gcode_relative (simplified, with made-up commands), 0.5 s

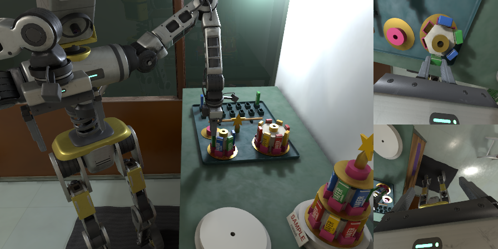R 389 -108 1220, 0 0 -100, 0 -100 0, 110. L 239 408 931, 0 1 -100, 86 -52 -1, 26. Base. Camera 887 -159 1525, -69 47 -55, 57 82 -2

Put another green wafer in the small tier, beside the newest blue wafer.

T2 G91 G1 X0.1 Y-0.3 Z-12.7 A0.0 B0.0 C0.0 S22.7
